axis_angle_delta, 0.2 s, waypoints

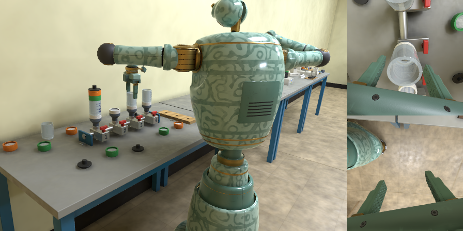R 318 -400 318, 0 0 -100, 74 -68 0, 73. L 451 364 192, 0 0 -100, -97 -23 0, 70. Base. Camera -957 713 542, 88 -38 -30, -38 -92 5

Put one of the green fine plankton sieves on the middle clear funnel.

right position: 0.0 0.0 0.0
left position: -0.2 0.1 1.9
base: 0.0 0.0 -0.1
